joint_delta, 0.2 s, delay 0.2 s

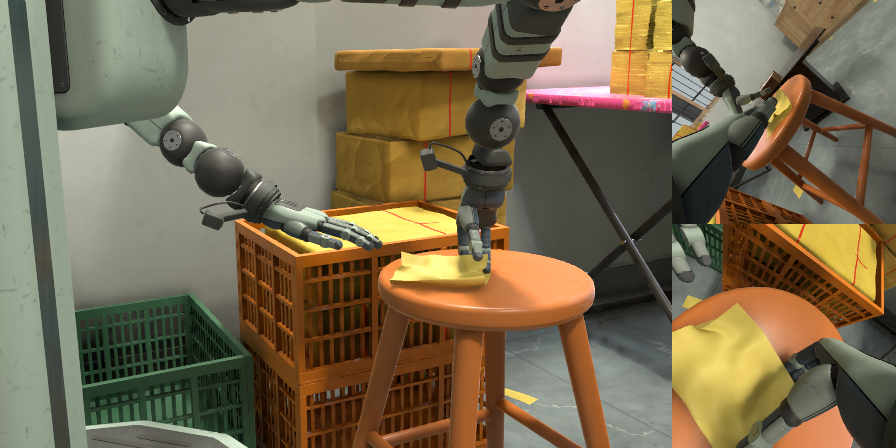R joints 94 68 59 97 51 2 -80, 410 -372 461, -42 -9 -90, 86 30 -43, 55, tips 14 -24 97, 17 43 104, 4 43 104, -11 46 102. L joints 79 4 52 95 -4 14 -98, 351 -172 453, 5 -30 -95, -11 94 -31, 25, tips 47 -87 62, 22 -120 81, 4 -129 86, -14 -121 81. Torso joints 409. Camera -587 -531 748, 92 33 -22, 33 -94 -2

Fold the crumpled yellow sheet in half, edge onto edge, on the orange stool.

R498500499498499500499502t500499500i500503501m500503501r500501500 L437486472404424452446501t500500500m500500500r500500501
